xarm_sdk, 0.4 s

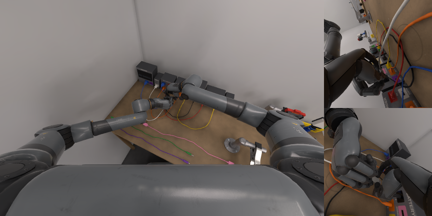R 575 -60 897, 2 5 -100, 63 77 5, 6, tips 17 28 109, 25 57 110, 6 45 64, -13 42 57. L 551 -50 907, 83 -44 -33, 46 89 -3, 0, tips 24 -33 125, 25 -61 123, 6 -35 76, -12 -33 68. Base. Head 0 58. Camera 119 0 1487, 53 0 -85, 0 -100 0
right.set_servo_cartesian([575.0, -60.2, 897.1, 177.1, -1.0, 140.7])
right.set_gripper_position(57)
right.move_thumb(17.0, 28.1, 108.8)
right.move_index(24.8, 57.1, 110.3)
right.move_middle(5.6, 45.0, 64.0)
right.move_ring(-13.5, 42.2, 56.9)
left.set_servo_cartesian([551.3, -50.0, 907.4, -174.5, 70.6, 157.8])
left.set_gripper_position(0)
left.move_thumb(23.7, -32.5, 124.9)
left.move_index(24.9, -61.4, 122.8)
left.move_middle(5.6, -35.3, 76.3)
left.move_ring(-12.4, -32.9, 67.8)
base.move(0.0, 0.0, 0.0)
head.move(-0.1, 58.1)

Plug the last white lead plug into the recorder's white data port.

right.set_servo_cartesian([576.4, -61.1, 902.6, 177.2, -0.9, 140.8])
right.set_gripper_position(126)
right.move_thumb(17.1, 21.2, 108.7)
right.move_index(25.4, 66.3, 109.8)
right.move_middle(5.6, 44.5, 65.9)
right.move_ring(-13.4, 41.7, 58.8)
left.set_servo_cartesian([550.9, -49.8, 910.6, -174.8, 70.7, 157.4])
left.move_thumb(25.0, -63.2, 112.3)
left.move_index(23.6, -39.1, 112.4)
left.move_middle(5.6, -35.3, 76.4)
left.move_ring(-12.6, -32.9, 67.9)
base.move(0.1, 0.0, 0.0)
